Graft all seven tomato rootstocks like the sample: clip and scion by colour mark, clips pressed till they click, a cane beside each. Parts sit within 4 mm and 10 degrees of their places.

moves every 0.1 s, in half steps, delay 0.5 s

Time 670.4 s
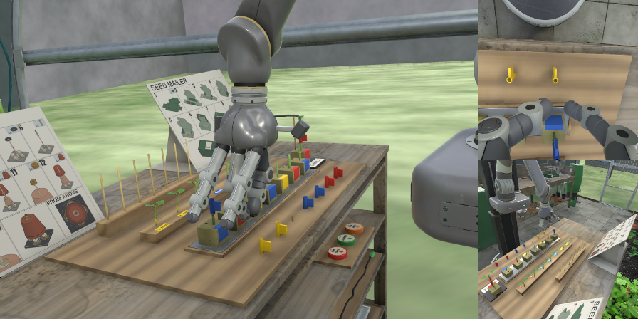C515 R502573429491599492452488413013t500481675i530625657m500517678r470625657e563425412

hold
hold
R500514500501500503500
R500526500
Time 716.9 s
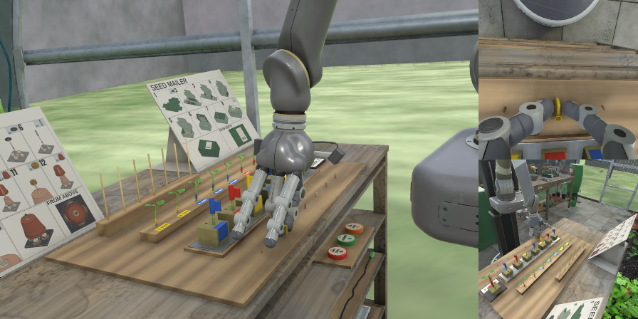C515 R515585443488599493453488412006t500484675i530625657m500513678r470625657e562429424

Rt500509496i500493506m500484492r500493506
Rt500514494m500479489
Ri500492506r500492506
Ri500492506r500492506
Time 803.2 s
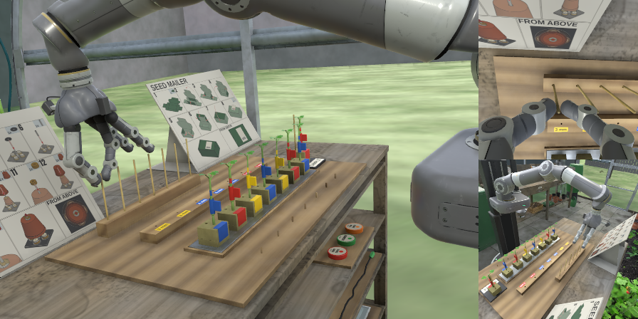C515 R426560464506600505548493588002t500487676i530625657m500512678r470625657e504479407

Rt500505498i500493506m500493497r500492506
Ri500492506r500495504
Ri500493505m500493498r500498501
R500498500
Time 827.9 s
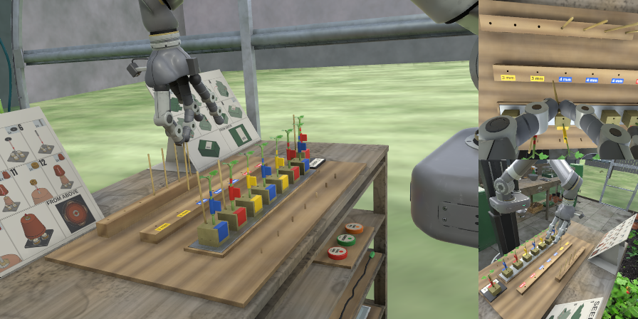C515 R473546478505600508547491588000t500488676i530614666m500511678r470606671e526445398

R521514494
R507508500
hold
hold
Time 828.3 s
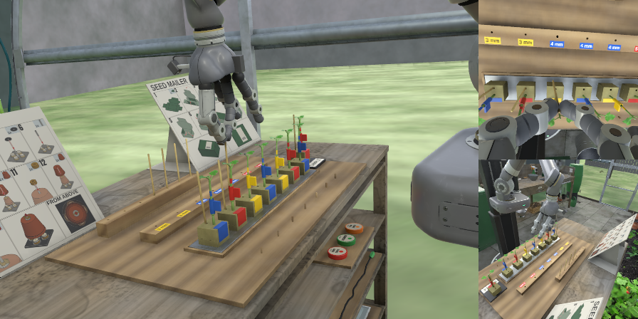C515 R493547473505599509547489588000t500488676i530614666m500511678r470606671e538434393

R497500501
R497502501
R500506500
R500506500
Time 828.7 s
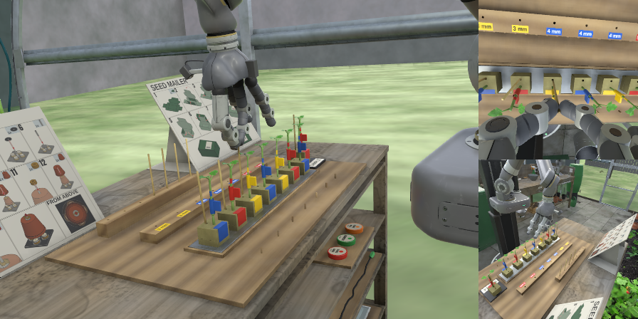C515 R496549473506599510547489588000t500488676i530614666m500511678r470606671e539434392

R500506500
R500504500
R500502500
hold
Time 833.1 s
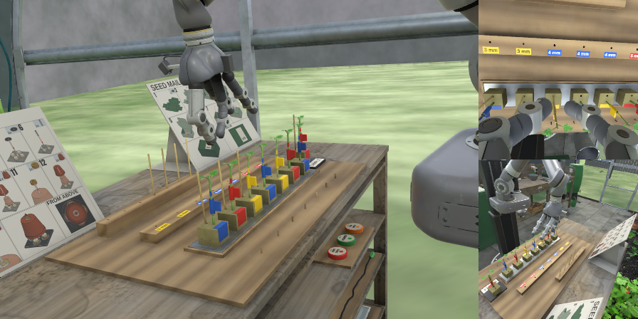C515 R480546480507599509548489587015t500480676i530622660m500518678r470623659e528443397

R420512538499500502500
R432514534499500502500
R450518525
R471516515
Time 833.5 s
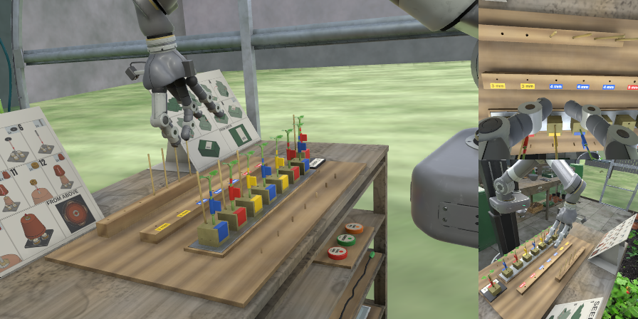C515 R458548490507600506548491587015t500480676i530622660m500518678r470622659e516458410

hold
hold
R500498500499500502500
hold
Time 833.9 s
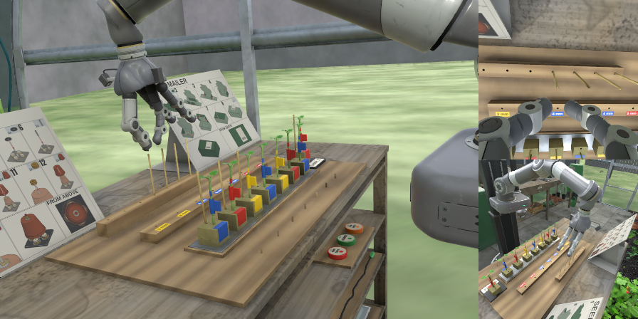C515 R445552497507600505548492587015t500480676i530622660m500518678r470622659e511474423

hold
R502512501
R502524501498500499500
R502532501
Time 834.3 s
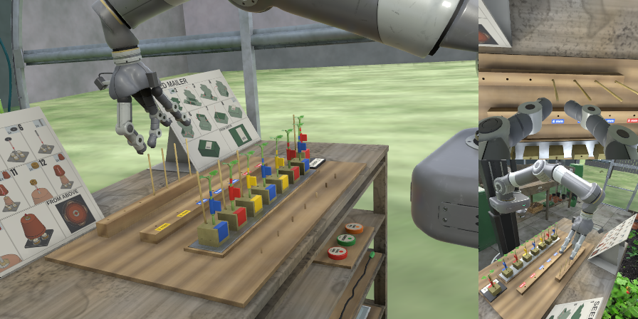C515 R444552497506600505548492588015t500480676i530622660m500518678r470622659e510476424

R501528503
R500518500
R500510500
R500506500
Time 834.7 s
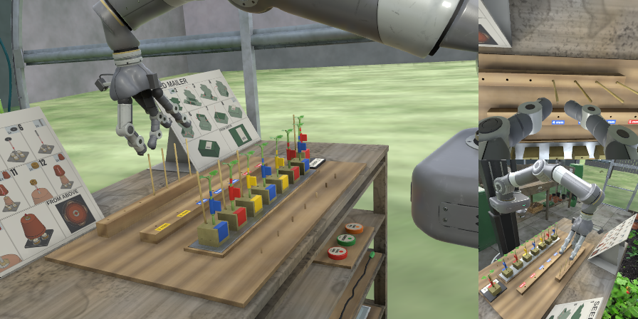C515 R444556497507600504548493588015t500480676i530622660m500518678r470622659e510478425

hold
hold
hold
Rt500506499i500503497m500495500r500502498
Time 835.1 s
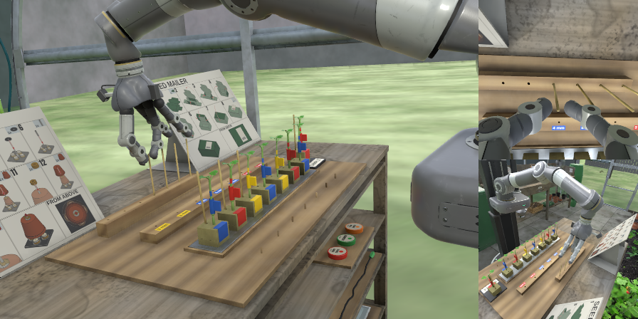C515 R444560497506600504548493588015t500480676i530622660m500518678r470622659e509479425

hold
Rt500506500
Rt500505500m500495500r500503497
Rt500504500m500495500
Rt500505500m500495500
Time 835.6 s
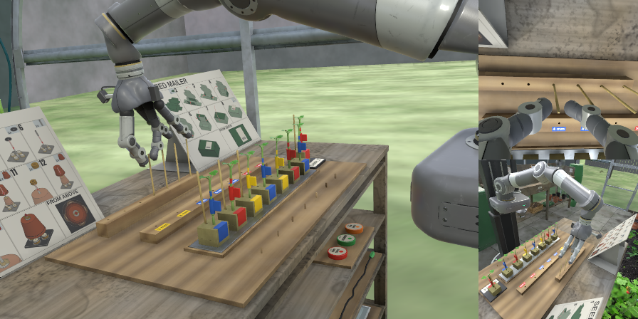C515 R444560497506600504548493588011t500482676i530621660m500516678r470622660e509479425

Rt500502499m500497498r500503497
Rt500503498i500500499m500494497r500500499
Ri500497502r500497502
Rt500505498i500496503m500493497r500497503
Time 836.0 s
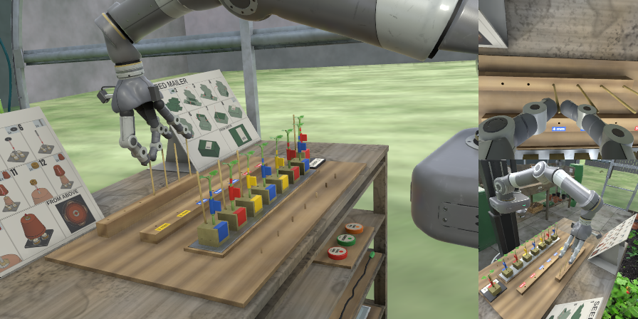C515 R444560497506600504548493588001t500487676i530621660m500511679r470621660e509479425

R502498501i500498501m500493498r500499501
R502496501
R500490500i500502498r500499501
R500484500
R500482500
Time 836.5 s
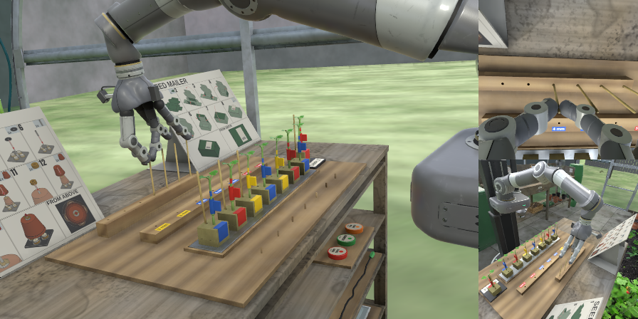C515 R444560497506600504548493588000t500488676i530614666m500511678r470614666e509479425

R500480500
R500484500
hold
hold
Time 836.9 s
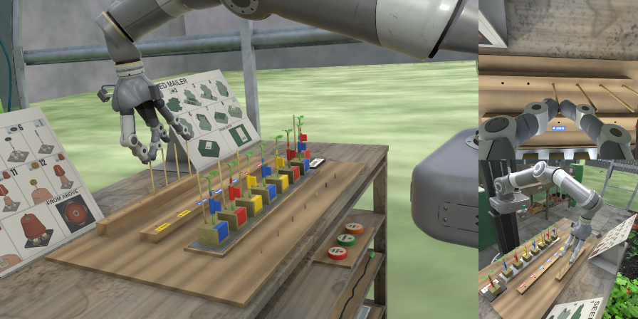C515 R444558497506600504548493588000t500488676i530609670m500511678r470615665e510478425

hold
R500492500
R500482500
R500476500
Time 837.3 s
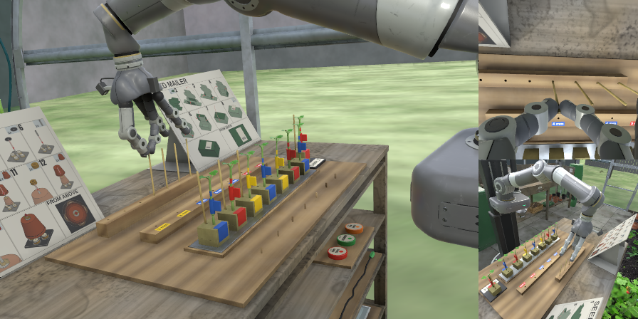C515 R444555497506600504548493588000t500488676i530608670m500511678r470615666e510478425

R506474499
R534474496
R564476490e520430451
R586480485502500501500e528418439
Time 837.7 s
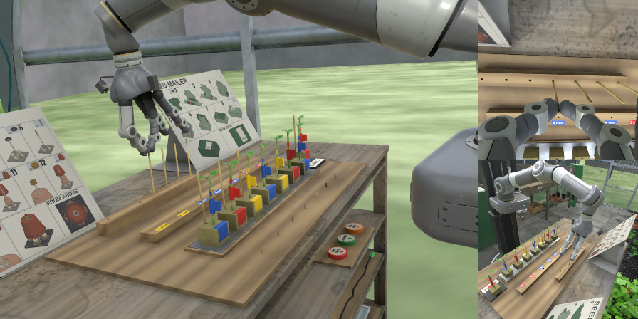C515 R444552498506600504548493588000t500488676i530608670m500511678r470615666e510477426

R598488486
R605496486503500499500
R610496486504500498500
R609496483
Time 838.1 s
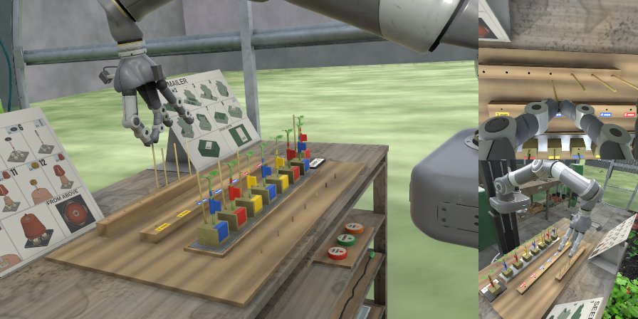C515 R451548496506600504548493588000t500488676i530608670m500511678r470615666e513468420

R608498485502500497500
R604502487504500498500
R601504488
R581508489
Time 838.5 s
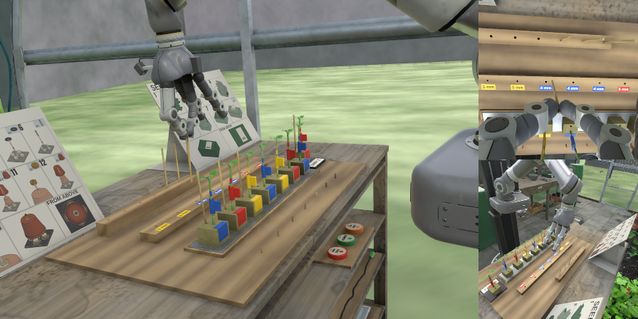C515 R477546492505600507548491587000t500488676i530608670m500511678r470615666e523450409

R552516494
R526516498
hold
R503500499501500498500
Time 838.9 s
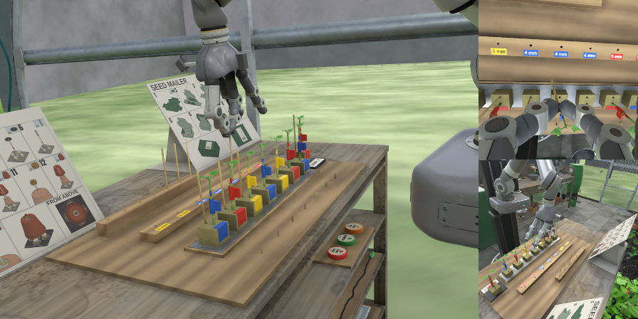C515 R500547489505599509548490587000t500488676i530608670m500511678r470615666e535438403

hold
hold
R501502503
R501504506
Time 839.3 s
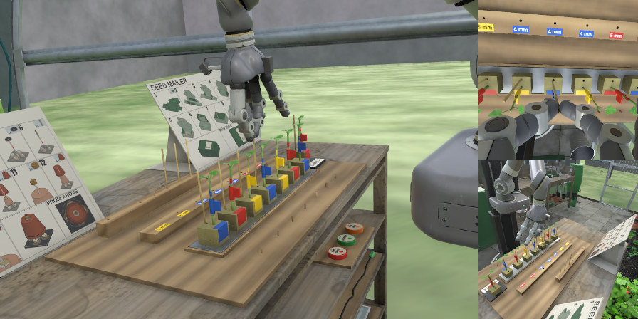C515 R505549489506599509548489587000t500488676i530608670m500511678r470615666e538436402

hold
R501504503
R500504500
R500504500
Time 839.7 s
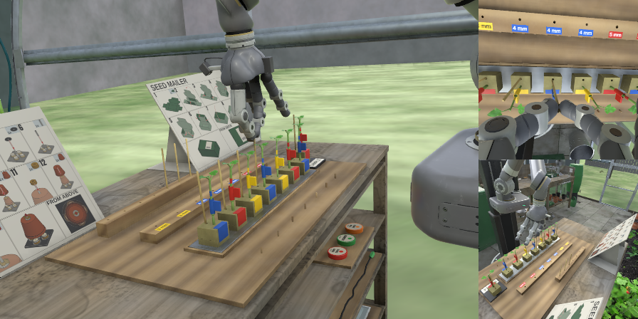C515 R505549489506599509547489587000t500488676i530608670m500511678r470615666e538436402

R500504500
R500504500
hold
hold
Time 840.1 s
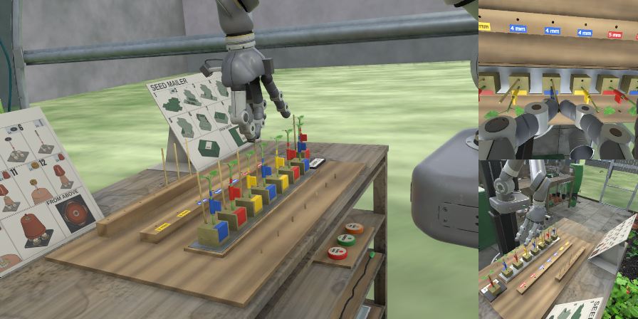C515 R505550489506599509548489587000t500488676i530608670m500511678r470615666e537436403

R501502498e493504496
R499506497501500498500
R495512497
R493516496503500499500
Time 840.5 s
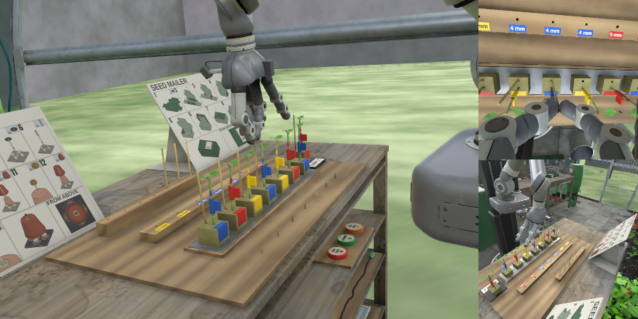C515 R505551489506599509548489587000t500488676i530608670m500511678r470615666e537437403

R495518497504500498500
R498514496
R498508499t500504499m500492497
R502504501
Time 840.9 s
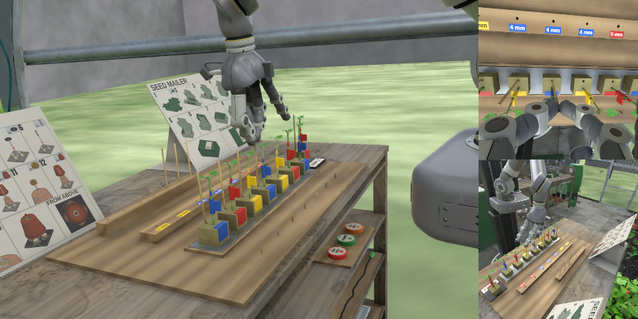C515 R504552489507599510547488587000t500488676i530608670m500511678r470615666e535438402

R502502501
hold
hold
hold
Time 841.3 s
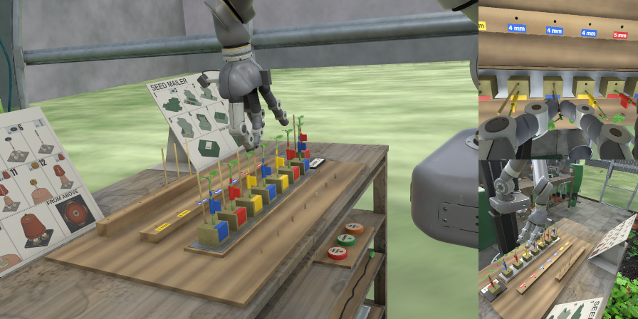C515 R504555488508599511547486587000t500488676i530608670m500511678r470615666e533439401

Rt500502499i500503498m500496498
Rt500500499i500501500m500499500
Rt500498500m500502500
Rt500497500m500503500
Rt500496500i500499501m500504500
Rt500494500i500504497m500506500r500503498
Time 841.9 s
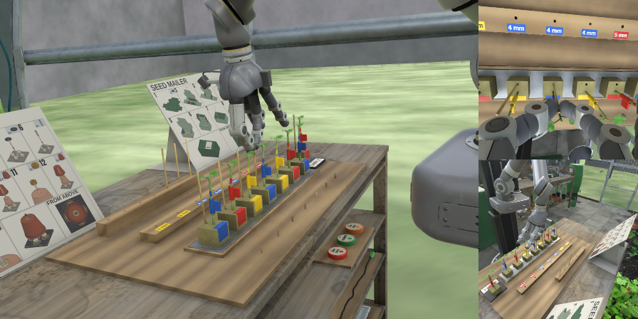C515 R504556488508599511547486587000t500488676i530608670m500511678r470615666e533439401

Ri500510493m500504500r500506495
Rt500497500i500511492r500506495
Ri500511491
Ri500507494r500505496
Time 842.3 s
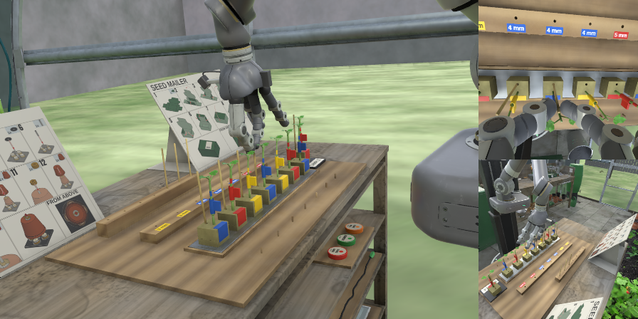C515 R504556488508599511547486587007t500484676i530608670m500514678r470615666e533439401

Ri500505496r500505496
Rr500505496
Ri500504496r500504497
Ri500502498
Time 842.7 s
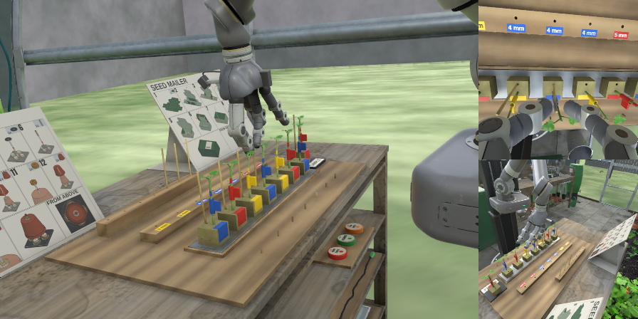C515 R504555488508599511547486587014t500480676i530619662m500517678r470618663e533439401

R500494500
R500484500
R501472498
R500460500
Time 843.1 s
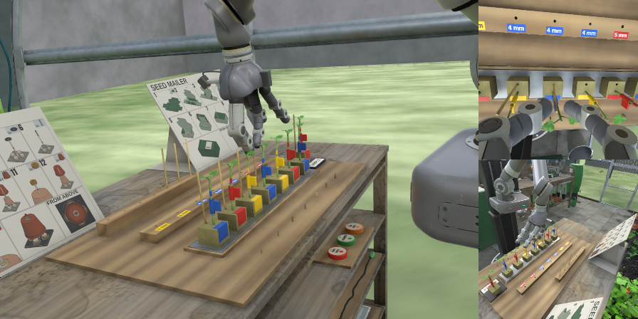C515 R504556488508599511547486587014t500480676i530623658m500517678r470623658e533439401

R480462508
R444474520497500501500
R415490530
R405500535497500501500
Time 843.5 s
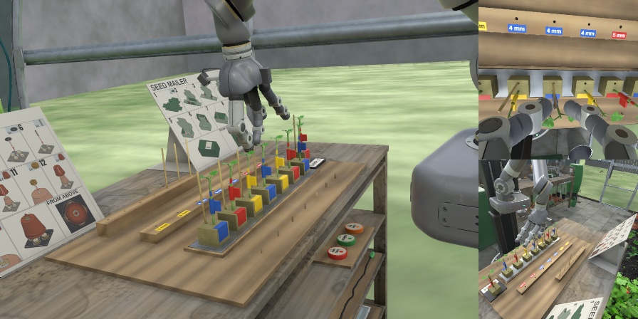C515 R504552488508599511547486587014t500480676i530624657m500517678r470624658e535438400

R406506534496500502500
R408508535496500502500
R406510534
R406512534498500503500
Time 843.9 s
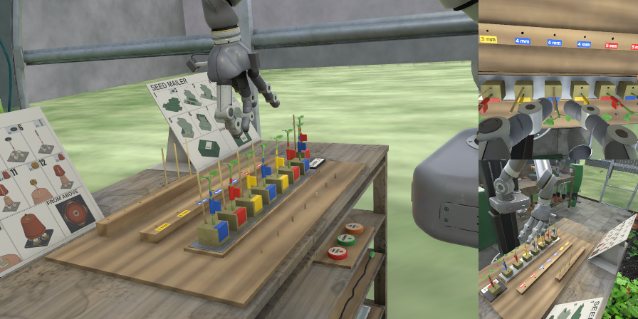C515 R493546492508599510547487587014t500480676i530624657m500517678r470624658e531441403

R409512533498500503500
R416512533498500503500
R429514527498500503500
R449518519
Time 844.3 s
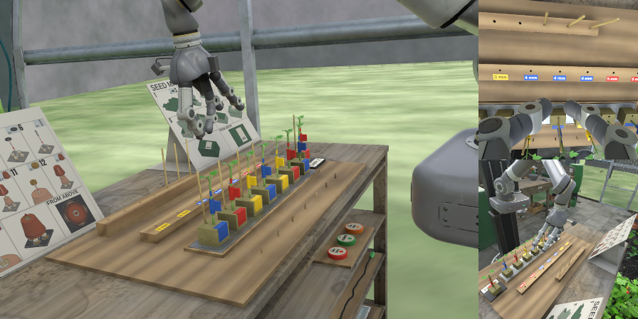C515 R472548500508599508548490587014t500480676i530624657m500517678r470624658e520455414

R471514512
R487506506
hold
hold
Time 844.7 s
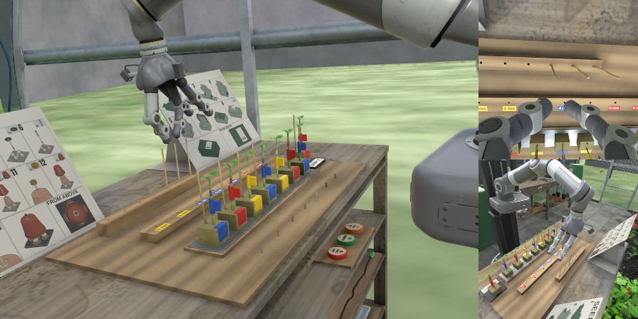C515 R454550506507600505548492588014t500480676i530624657m500517678r470624658e513473428

R502512501499498502500
R503526502497498501500
R503530502
R502526501
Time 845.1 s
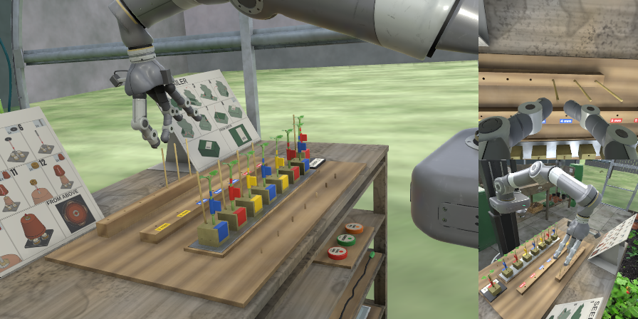C515 R450552508506600506548492587014t500480676i530624657m500517678r470624658e513479432

R500518500
R500512500
hold
hold
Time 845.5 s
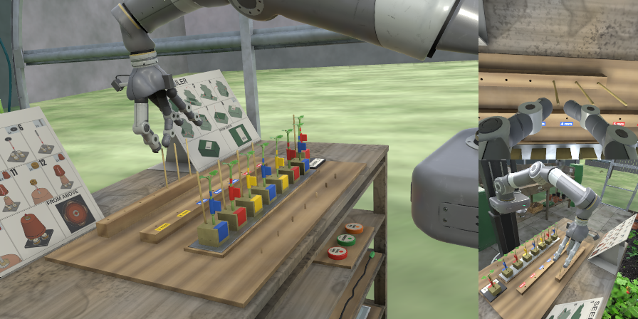C515 R450557508506600504547493588014t500480676i530624657m500517678r470624658e512480432

hold
hold
R500500500t500505500m500495500
Rt500506500m500494500
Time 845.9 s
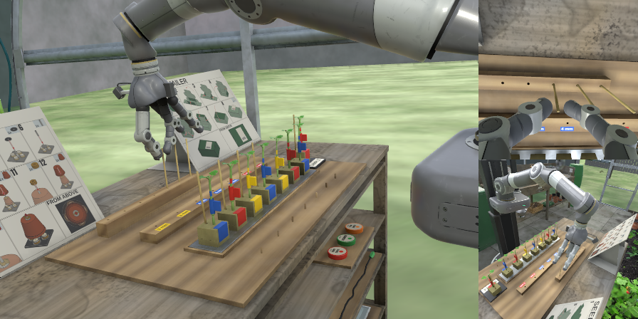C515 R450560508506600504547493588014t500480676i530624657m500517678r470624658e512481432

Rm500494500
Rt500506500m500494500
Rt500506500m500494500
Rt500502499m500497499
Rt500503498i500496504m500493496r500499501
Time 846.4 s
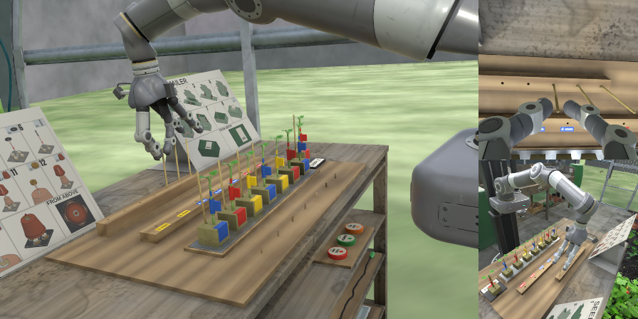C515 R450560508506600504547493588006t500484676i530624657m500513679r470624658e512480432

Ri500493506r500495504
Rt500506498i500493506m500492497r500493505
R500496500i500493505r500494505
R500492500i500493505r500492506
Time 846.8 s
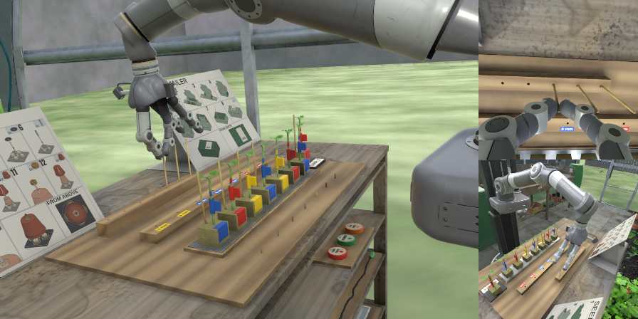C515 R450560508506600504547493588001t500487677i530624657m500511679r470624658e512480432

R500488500i500493505r500492506
R500484500i500493505r500495503
R500480500i500494504r500497502
R500480500r500497501
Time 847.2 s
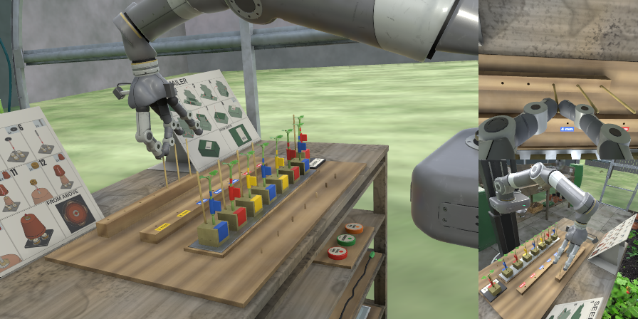C515 R450560508506600504547493588000t500487676i530617663m500510679r470617663e512480432

Rr500496502
R502498501
Ri500498501r500498501
hold
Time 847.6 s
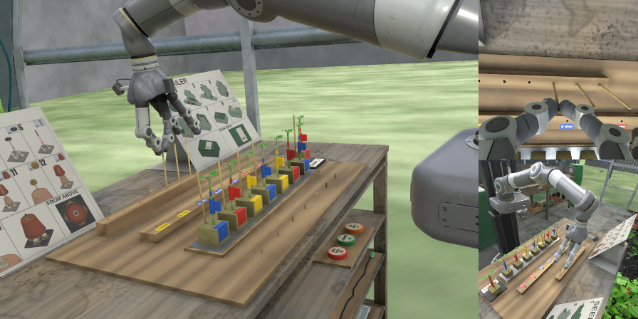C515 R450556508506600505547493588000t500488676i530609669m500511679r470610668e512479432

R500498500
R500492500
R500484500
R500476500
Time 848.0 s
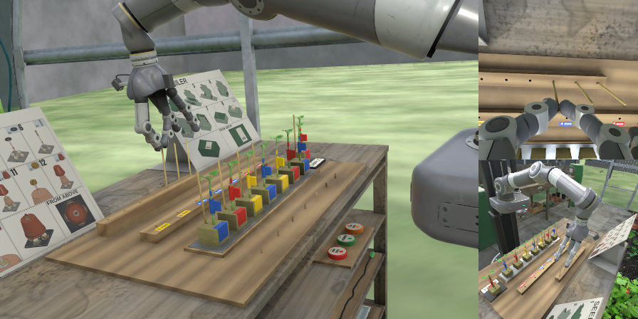C515 R450555508506600504547493588000t500488676i530606671m500511679r470606670e513479432

R507472500
R534472499
R567474496e515432452
R588482494503500499500e521422447
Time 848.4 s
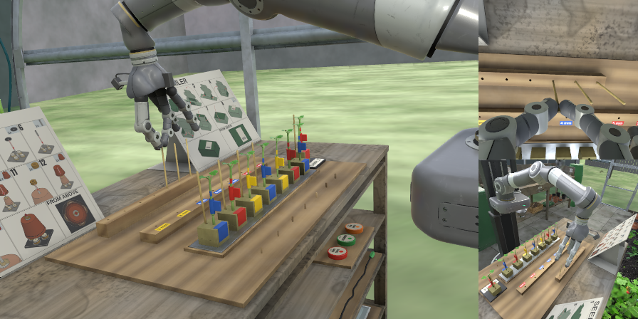C515 R450553508506600505547493588000t500488676i530605671m500511679r470606670e513479433

R594490492e529424452
R595496494
R596496496503502499500
R594498495
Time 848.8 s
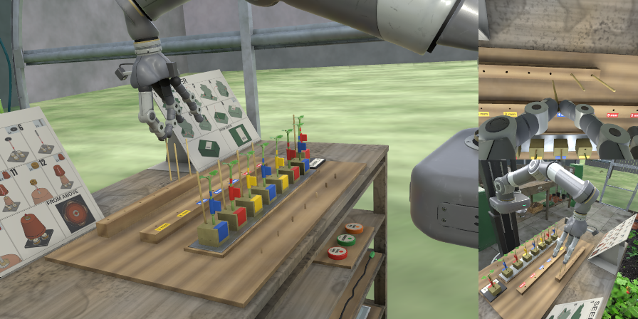C515 R458547508505600505547493588000t500488676i530605671m500511679r470606670e515470428

R595498494501500498500
R594498495502500497500
R594498495
R590502495501500498500
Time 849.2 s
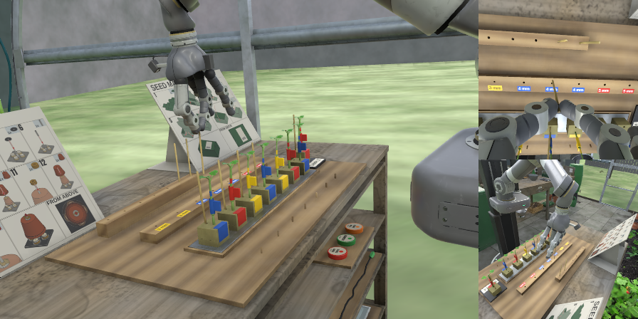C515 R479546507505600507548492588000t500488676i530605671m500511679r470606670e522454418

R582506496503500499500
R557512497
R530516498
R512512501
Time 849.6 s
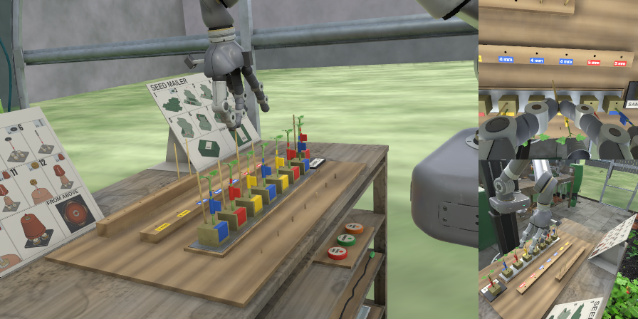C515 R500546505505600508548490587000t500488676i530605671m500511679r470606670e532443414

hold
hold
hold
R499502502
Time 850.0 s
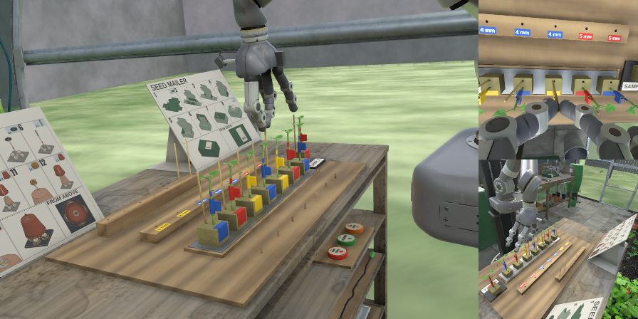C515 R513549504505599509547489587000t500488676i530605671m500511679r470606670e537438412

R501504503
R502506501
R500506500
R500506500
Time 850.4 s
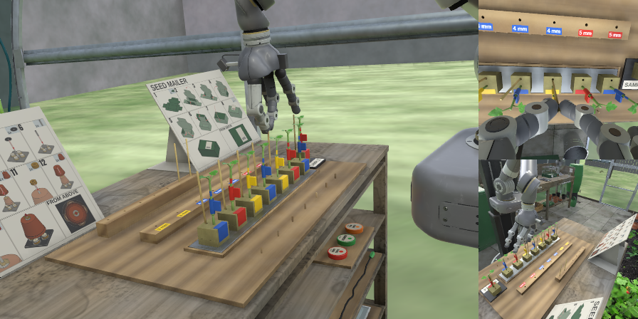C515 R513549504506599509548489587000t500488676i530605671m500511679r470606670e537438412

R500504500
hold
R500502500
hold
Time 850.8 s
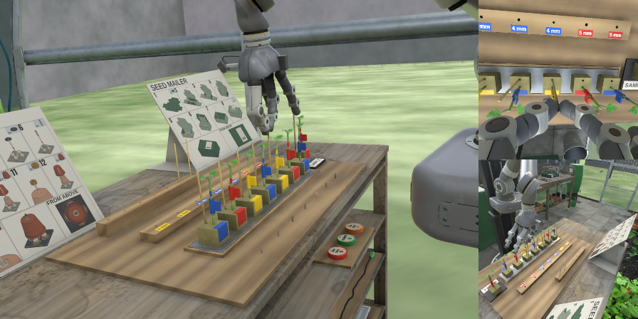C515 R513550505506599509547489587000t500488676i530605671m500511679r470606670e536439413

R500500500
hold
R498506499
R497512498501500498500
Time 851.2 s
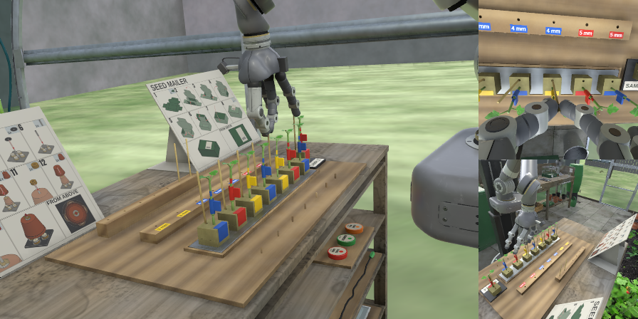C515 R513550505506599509548489587000t500488676i530605671m500511679r470606670e536439413

R495516497
R495516497501500498500
R498514499
R500510500
R501506498
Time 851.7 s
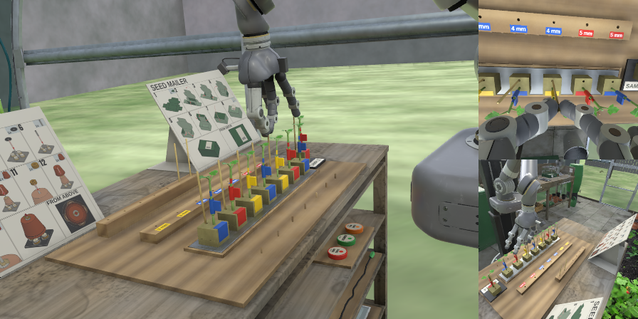C515 R513551505506599509548489587000t500488676i530605671m500511679r470606670e535440413

R501504498
hold
hold
hold
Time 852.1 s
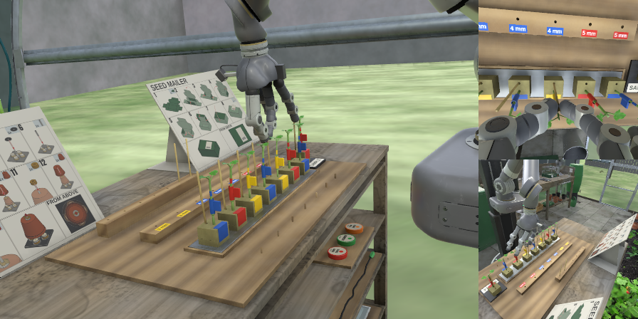C515 R512555504507599510547488587000t500488676i530605671m500511679r470606670e534441413

Rt500502499m500495498
Rt500501500m500499500
Rt500498500m500502500
Rt500497500m500503500
